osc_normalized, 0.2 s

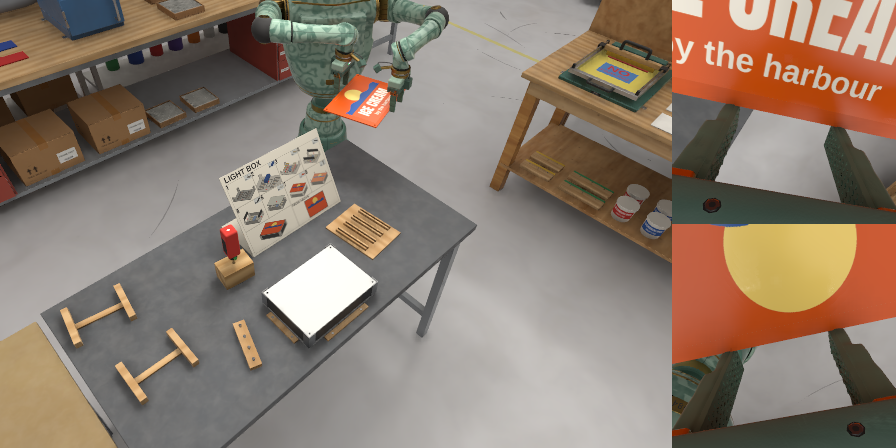R 399 -25 306, -2 -2 -100, 77 -63 0, 66. L 547 153 308, 1 3 -100, -78 63 1, 66. Base. Camera 2006 -458 1305, -66 19 -73, 22 97 5

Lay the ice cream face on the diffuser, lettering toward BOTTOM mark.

[0.000, 0.000, 0.000, 0.000, 0.000, 0.000, -0.21, 0.000, 0.000, 0.000, 0.000, 0.000, 0.000, -0.19, 0.009, 0.284, -0.097]
